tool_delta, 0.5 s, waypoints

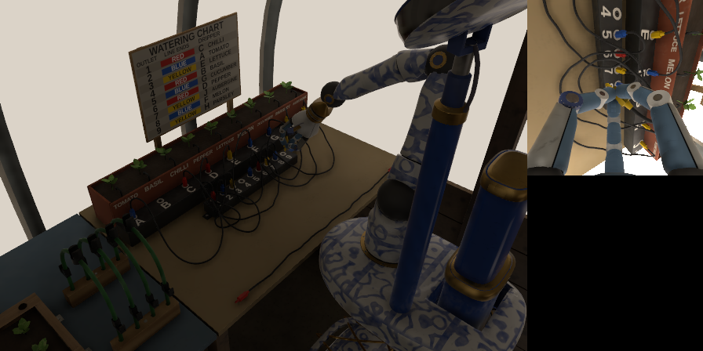R 65 872 1281, -50 83 25, -21 -39 89, 4, tips 0 -7 144, 10 4 145, -11 4 144. Base. Camera 1037, -1 62 79, 100 1 0

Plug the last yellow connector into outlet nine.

R438586530464511452497t501505497i476497485m521494487 B500500500
